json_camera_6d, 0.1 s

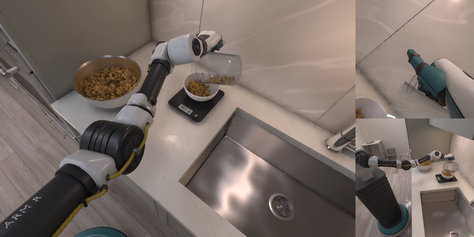R 116 -236 700, 38 25 89, 34 -93 12, 0, tips 66 95 79, 23 45 60, 5 46 58, -12 43 53, -29 46 54. Camera 1550, 4 -58 -81
{"arm": {"position": [0.116, -0.236, 0.700], "rotation": [-0.862, -0.252, 0.440, 0.335, -0.934, 0.122], "gripper": 0.000, "thumb": [0.066, 0.095, 0.079], "index": [0.023, 0.045, 0.060], "middle": [0.005, 0.046, 0.058], "ring": [-0.012, 0.043, 0.053], "little": [-0.029, 0.046, 0.054]}}

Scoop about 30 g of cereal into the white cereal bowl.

{"arm": {"position": [0.119, -0.235, 0.698], "rotation": [-0.866, -0.266, 0.423, 0.345, -0.931, 0.120], "gripper": 0.000, "thumb": [0.064, 0.096, 0.080], "index": [0.023, 0.046, 0.057], "middle": [0.005, 0.048, 0.055], "ring": [-0.012, 0.045, 0.051], "little": [-0.029, 0.047, 0.054]}}
